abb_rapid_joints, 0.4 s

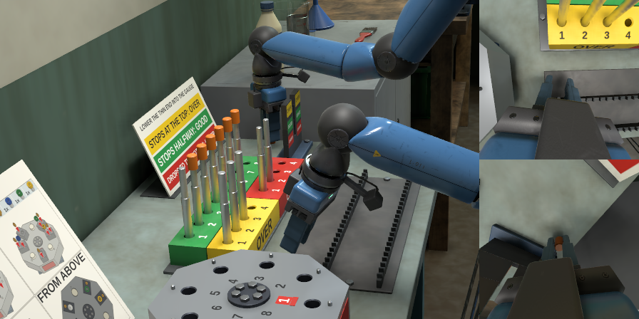R joints 22 28 69 0 -98 -59, 564 -414 24, 0 0 -100, 60 -80 0, 17. L joints -3 -15 126 6 -88 -13, 419 174 63, 39 -12 -91, -30 -95 0, 28. Torso joints 687. Base. Camera 219 1328 681, 22 -90 -37, -98 -21 -8
T_ROB_R: MoveAbsJ [22.3,28.1,69.4,0.1,-97.7,-59.4], vmax, fine, tool0;
T_ROB_R: g_MoveTo 16.7;
T_ROB_L: MoveAbsJ [-3.2,-14.8,126.2,5.8,-88.1,-13.2], vmax, fine, tool0;
T_ROB_L: g_MoveTo 27.5;
Set_torso [686.6];
Set_base [0.0,0.0,0.0];

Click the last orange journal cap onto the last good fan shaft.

T_ROB_R: MoveAbsJ [17.6,26.3,80.5,1.1,-103.6,-50.5], vmax, fine, tool0;
T_ROB_R: g_MoveTo 0.0;
Set_base [0.1,0.0,0.0];
